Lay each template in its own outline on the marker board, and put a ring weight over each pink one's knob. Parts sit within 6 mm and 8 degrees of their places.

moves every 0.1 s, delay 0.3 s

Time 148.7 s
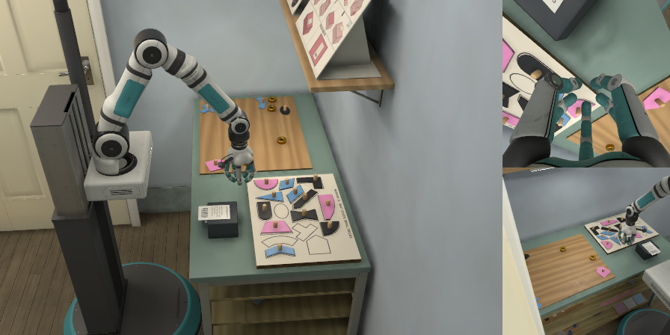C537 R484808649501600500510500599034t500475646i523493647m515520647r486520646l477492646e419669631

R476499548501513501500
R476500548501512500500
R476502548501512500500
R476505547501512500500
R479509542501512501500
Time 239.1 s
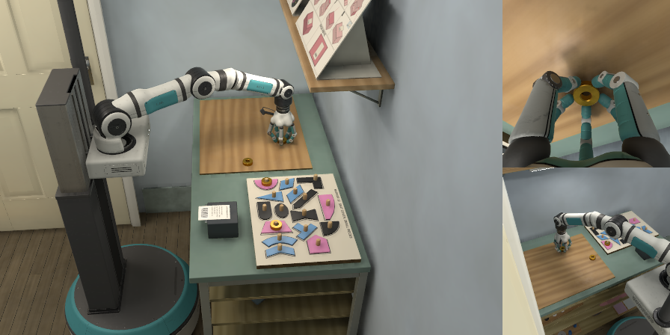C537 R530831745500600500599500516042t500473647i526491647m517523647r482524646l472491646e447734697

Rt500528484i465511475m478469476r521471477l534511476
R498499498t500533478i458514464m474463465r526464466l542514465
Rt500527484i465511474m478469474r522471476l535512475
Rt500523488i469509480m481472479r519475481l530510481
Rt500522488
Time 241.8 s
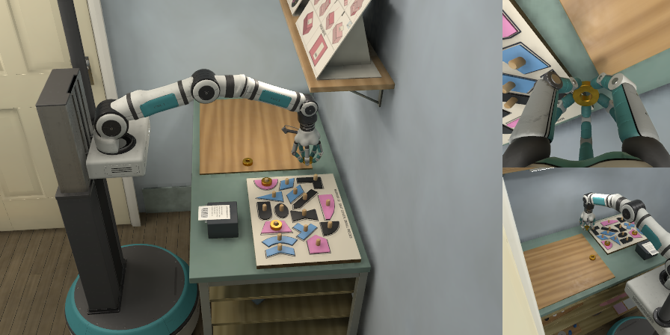C537 R555817686506600500598494519037t500474646i524492646m515521646r484522646l474492646e454723668

R504498486500500499500
hold
hold
hold
hold
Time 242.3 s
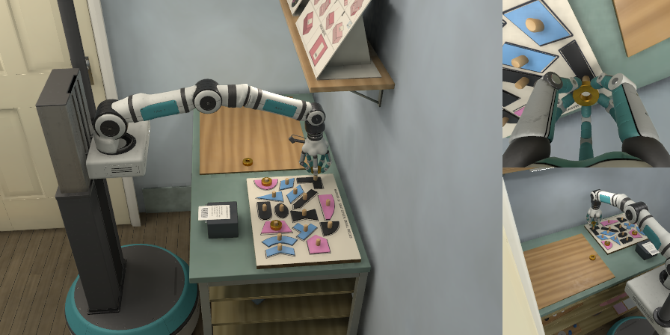C537 R560817671508600500598492520037t500474646i524492646m515521646r484522646l474492646e457728662

R499499499 B501495499
B503483497
B505467495
B507454493
B509447492
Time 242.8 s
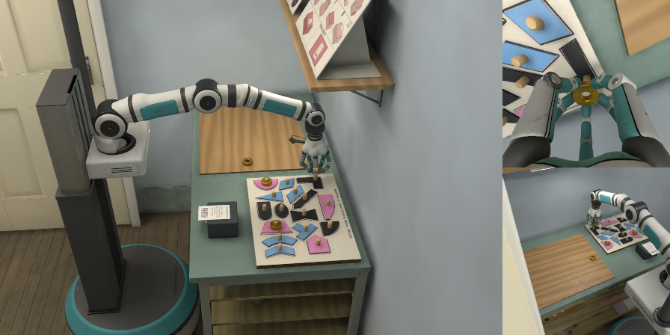C537 R561817670509600499598492520037t500474646i524492646m515521646r484522646l474492646e457728661

B509448492
B507457493
B504471495
B502487498
hold
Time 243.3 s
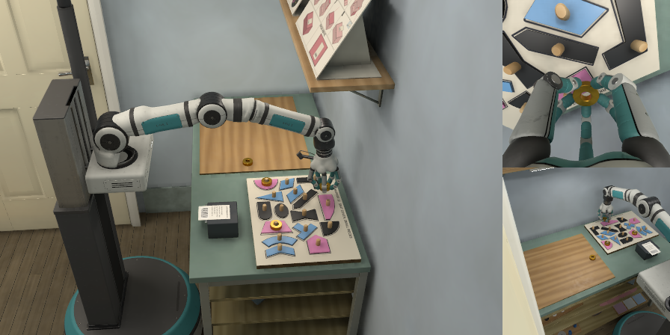C537 R567817641508600500598492517037t500474646i524492646m515521646r484522646l474492646e463728635

hold
hold
hold
hold
hold
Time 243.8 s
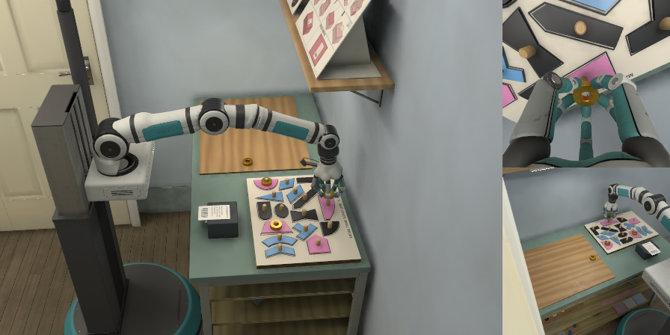C537 R568817633508600499598492517037t500474646i524492646m515521646r484522646l474492646e464728627

Rt500514493i484505492m488484490l516507492
hold
hold
hold
hold
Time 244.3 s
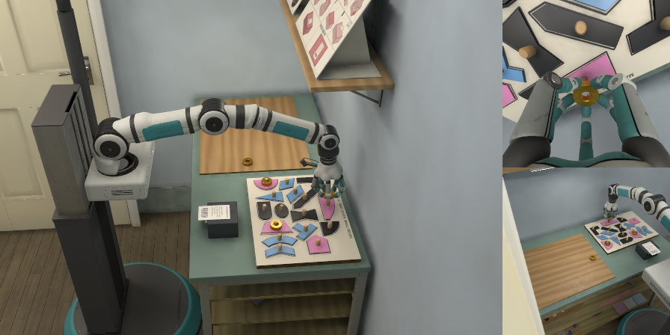C537 R569817633508600499598492516037t500474646i524492646m515521646r484522646l474492646e464728627

hold
R498502499
R498506499
R498509498
R499510498
R499512499
R499513499
R499512499
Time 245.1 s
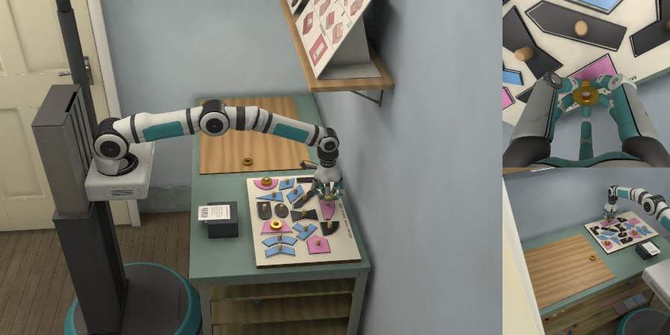C537 R568820632508600499598492516037t500475646i524492646m515521646r484522646l474492646e465729627

R498510499t500510496i488503495m491487493r509490495l512505495
R498507500t500504499i496501499m497495498r503497499l504502499
R499503500t500499500i501500500m500501500r500501500l499500500
hold
R498502499m500500499r500500499
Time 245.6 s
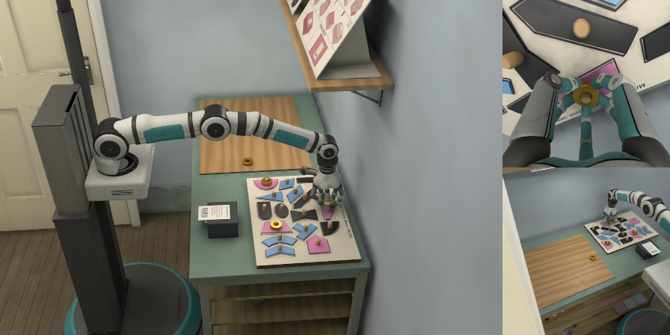C537 R568827632508600499598492516037t500475646i524492646m515522646r484523646l474492646e465734627

Rt500499499i501500500m500500499r500500499l500499499
Rt500497499i504499500m502502499r499501499l498499499
Rt500492500i510497501m505505500r496505500l493497500
Rt500490501i514495501m506507500r494508500l490496500
Rt500493501i515494502r495506501l493497501
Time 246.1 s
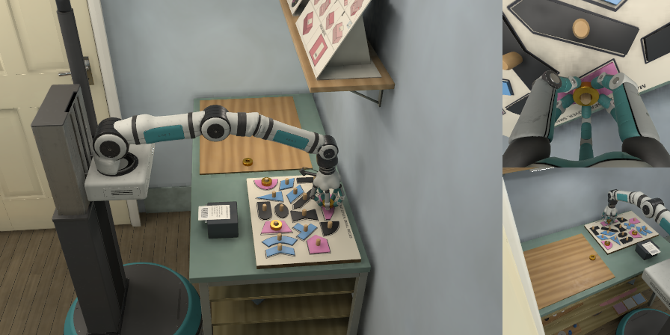C537 R568827632509600499598492516042t500472646i525492646m516524646r482525646l472491646e465735627

R498499500i514495501r498502500
R498492500i511496501
R497483501i508497501r501499500l501501500
R494475505i500500501
R487474510i495502500
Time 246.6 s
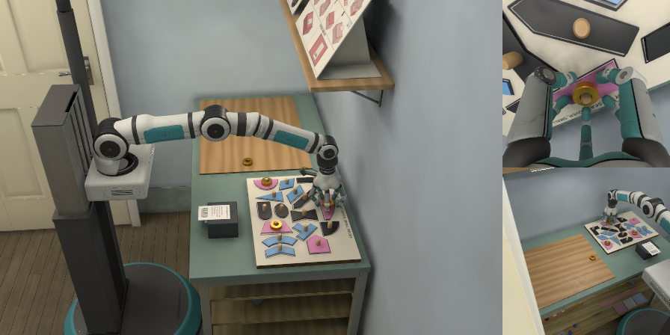C537 R568827632508600499598492516060t500463647i538488646m522530646r477531647l463488647e465735627

R480478516500500501500i493502500
R474484522
R468492529500500501500
R463496534500500502500
R460499536
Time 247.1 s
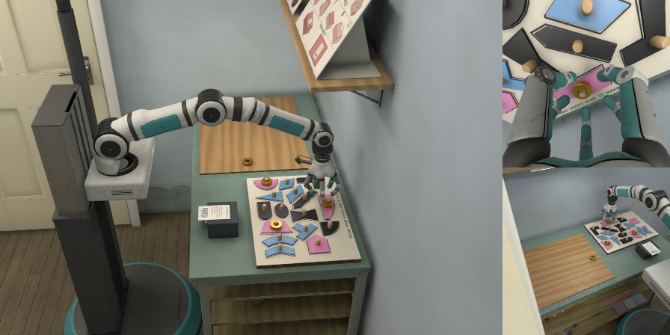C537 R562816638508600499598492516059t500463647i538488647m522531646r478530647l464489647e462720629

R459499536
R459499536501500502500
R460498536
R460499536
R460499536500500502500
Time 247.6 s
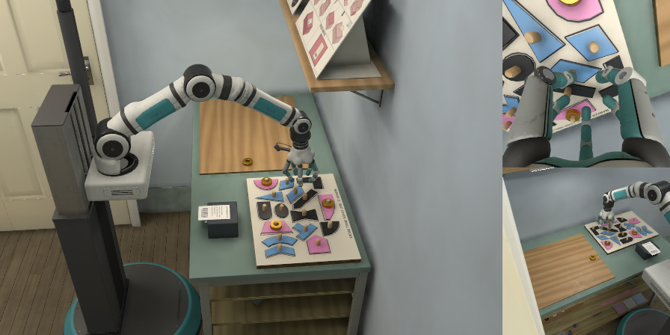C537 R542815657506600499598494516059t500463647i536488647m522531646r478530647l464489647e453702638

R460499536
R461499536
R460499536501500502500
R460499536
R460499536
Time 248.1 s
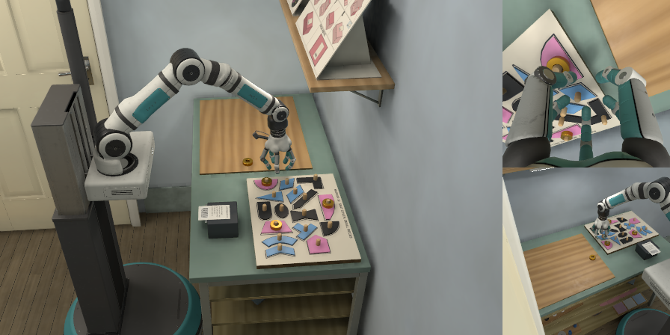C537 R521815677504600499599496516059t500463647i536488647m522531646r478530646l464489647e443692646

R461498535500500501500
R466498531500500502500
R472500526501500502500
R478503519
R484505513
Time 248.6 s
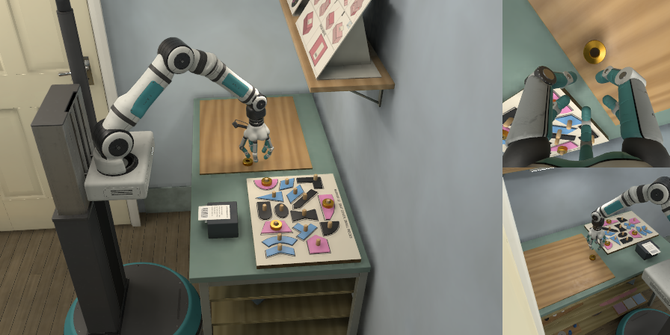C537 R500815697502600499599498516059t500463647i536488647m522531646r478530646l464489647e433686655

R492504506500500501500
R497501501
hold
hold
hold
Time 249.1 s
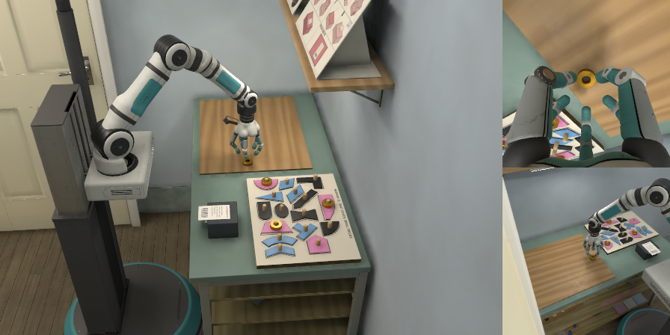C537 R492817705500600499599500516059t500463647i536488647m522531646r478530646l464489647e430686660

R499505499
R500512499
R500519499
R500521499t500502500i499501500m500499500r501499500l502500500
R499520499t500505500i495502500m498497500r503496500l505501500
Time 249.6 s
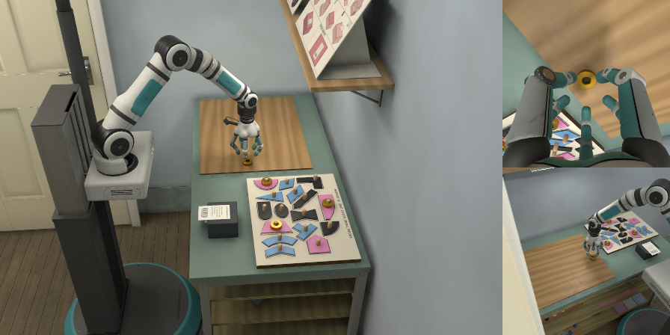C537 R492819704500600500599500516059t500463647i536488647m522531646r478530646l464489647e430686660

R499517500t500505500
R499512499t500505500i495501500m498497500r503496500l505502500
R499507499t500505500i495501500m498497500r503496500l505502500
Rt500505500i495501500m498497500r503496500l505502500
Rt500505500i495502500m498497500r503496500l505502500
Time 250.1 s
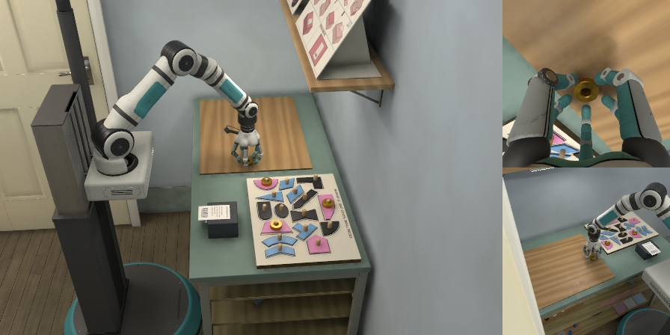C537 R492829705500600499599501516052t500467647i532490647m521528646r480527647l468489647e434692663

Rt500501500i495502500m498497500r503496500l505502500
Ri498501500m497497501r500499500l505502500
Ri500500499m497497501l501500500
Ri500500499m497496500r500500499
Rt500508496i488504495m494491495r507490495l512504494
Rt500519491i474508486m486480486r516479486l526508485
